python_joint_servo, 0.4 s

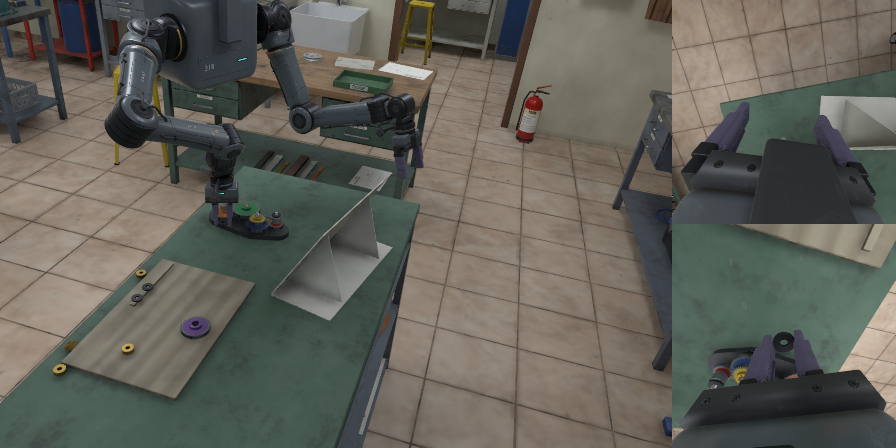R joints 71 46 -113 125 -66 -31 30, 274 -204 110, 0 0 -100, -71 -71 0, 29. L joints 24 0 11 92 -7 -96 -3, 609 310 226, 34 0 -94, 0 -100 0, 94. Torso joints 611. Base. Camera 1355 -1163 1031, -48 69 -54, 79 61 8
right.servo_j([1.245, 0.810, -1.972, 2.187, -1.155, -0.545, 0.523])
right.gripper.move(0.029)
left.servo_j([0.411, 0.002, 0.184, 1.610, -0.124, -1.673, -0.059])
left.gripper.move(0.094)
torso.move(0.611)
base.move(0.000, 0.000, 0.000)

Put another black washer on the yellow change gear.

right.servo_j([1.249, 0.458, -1.946, 2.072, -1.247, -0.499, 0.803])
right.gripper.move(0.001)
left.servo_j([0.411, 0.001, 0.185, 1.609, -0.124, -1.671, -0.060])
